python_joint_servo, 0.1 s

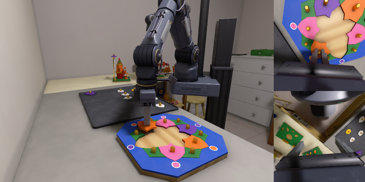R joints -30 10 4 107 -18 75 40, 342 -90 281, 0 0 -100, 0 100 0, 110. L joints 66 32 -15 79 4 50 -62, 178 690 52, 0 0 -100, -30 95 0, 11. Torso joints 510. Base. Camera 56 1183 304, 29 -92 -27, -95 -30 -2
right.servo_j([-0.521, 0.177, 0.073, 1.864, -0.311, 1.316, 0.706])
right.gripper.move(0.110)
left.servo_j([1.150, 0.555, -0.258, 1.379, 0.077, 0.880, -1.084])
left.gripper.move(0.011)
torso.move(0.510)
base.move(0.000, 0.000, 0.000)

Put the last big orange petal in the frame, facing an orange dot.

left.servo_j([1.153, 0.561, -0.257, 1.377, 0.078, 0.878, -1.087])
left.gripper.move(0.000)
